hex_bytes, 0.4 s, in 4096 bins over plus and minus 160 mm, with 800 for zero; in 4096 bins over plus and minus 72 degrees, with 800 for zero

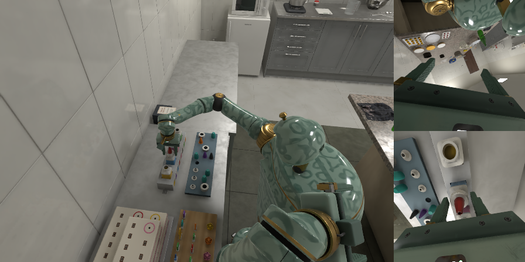R -138 902 780, 0 100 0, -100 0 9, 51. L 281 410 188, 81 48 34, -4 -54 84, 110. Base. Camera 1846, 0 69 72, 100 0 0

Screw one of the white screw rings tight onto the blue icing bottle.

7F97FF82C801800894B32800800800800800800000800800800
